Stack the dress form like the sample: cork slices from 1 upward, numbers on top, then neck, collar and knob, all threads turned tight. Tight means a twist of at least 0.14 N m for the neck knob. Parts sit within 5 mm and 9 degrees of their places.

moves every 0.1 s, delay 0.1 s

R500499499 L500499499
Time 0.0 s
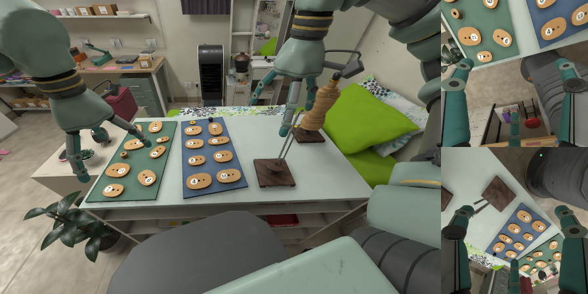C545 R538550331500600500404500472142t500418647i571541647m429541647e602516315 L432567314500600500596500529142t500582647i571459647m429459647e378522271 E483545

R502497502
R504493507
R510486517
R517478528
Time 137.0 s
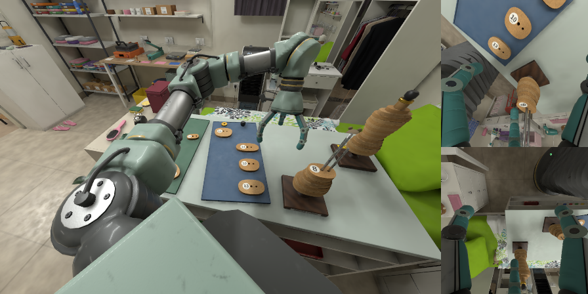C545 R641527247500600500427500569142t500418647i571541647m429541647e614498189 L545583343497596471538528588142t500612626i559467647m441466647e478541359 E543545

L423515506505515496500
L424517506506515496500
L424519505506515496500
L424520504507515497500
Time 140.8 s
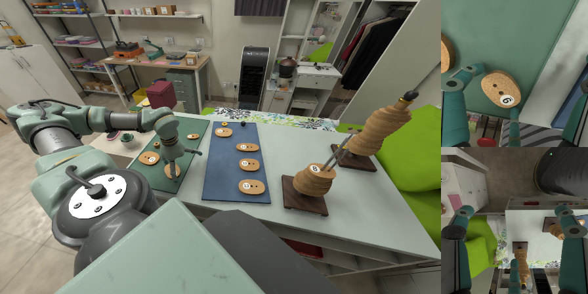C545 R642528247500600500427500569142t500418647i571541647m429541647e615498190 L453629349498600499583502556140t500612626i553470647m447469647e390554325 E543545

Lm506503500
Li492504499m510504499
Li489505499m515505498
Li485506498m518506498
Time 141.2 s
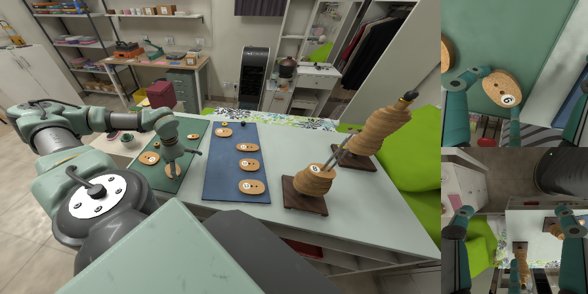C545 R642528247500600500427500569142t500418647i571541647m429541647e615498190 L453629349499600499583502556131t500612626i548475647m452474647e390554325 E543545

Li482504498m521505497
Li478503498m523504498
Li474501497m524503498
hold
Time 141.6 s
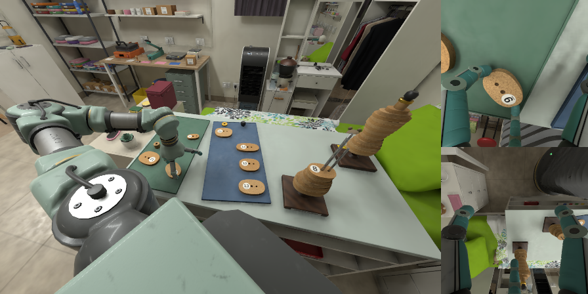C545 R642528247500600500427500569142t500418647i571541647m429541647e615498190 L453629349499600499583502556129t500612626i548476646m454476646e390554325 E543545

hold
L500493499
L501485499
L504470500
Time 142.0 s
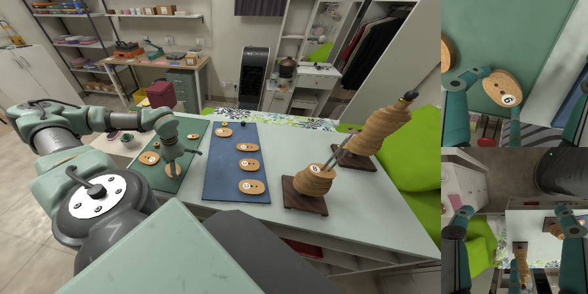C545 R642528247500600500427500569142t500418647i571541647m429541647e615498190 L453628349499600499583502556130t500612626i547474646m453475647e390554325 E543545

L510458501501502500500
L522446501500508500500
L536441501500515500500
L549442497500524500500
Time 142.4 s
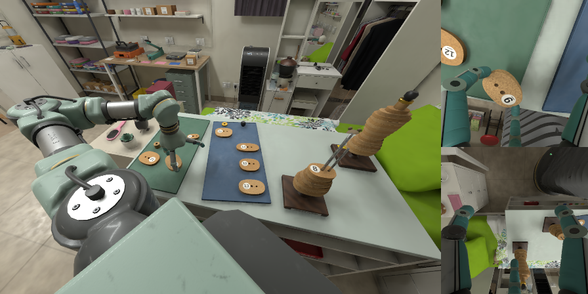C545 R642527247500600500427500569142t500418647i571541647m429541647e615499190 L458613349499600500586501551130t500612626i547474646m453475647e391553327 E543545

L557447493500530500500
L562452488500535500500e561485550
L563455485500538500500e568479547
L563456482500539500500e571474541
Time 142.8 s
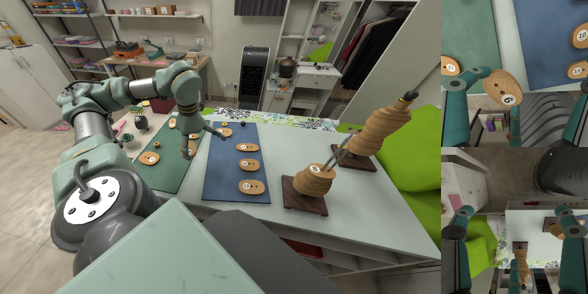C545 R642528247500600500427500569142t500418647i571541647m429541647e615499189 L478595347499600500599501516130t500612626i547474646m453475647e407551343 E543545

L563457480500539500500e573471534
L563457478499539500500
L563457476500539500500
L561457475500540500500
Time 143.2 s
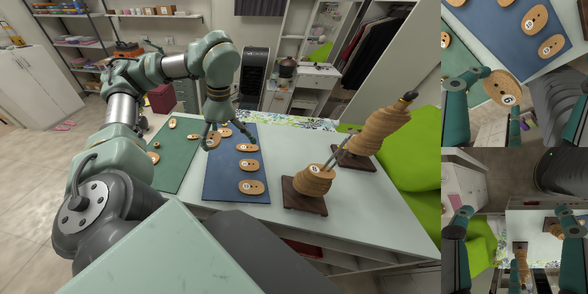C545 R642528247500600500427500569142t500418647i571541647m429541647e614499189 L501580340498600501595502468130t500612626i547474646m453475647e433541356 E543545

L561457474500540499500
L560456474499541499500
L560457473499541499500
L560457473500542500500
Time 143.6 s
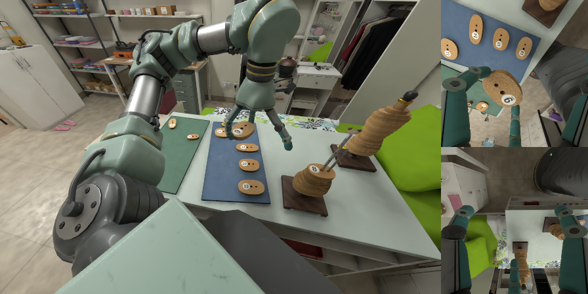C545 R642528247500600500427500569142t500418647i571541647m429541647e614499189 L523565331499600501568501426130t500612626i547474646m453475647e458527358 E543545

L561458474500542500500
L562459474500543499500
L563463475500543499500
L565470475500540499500
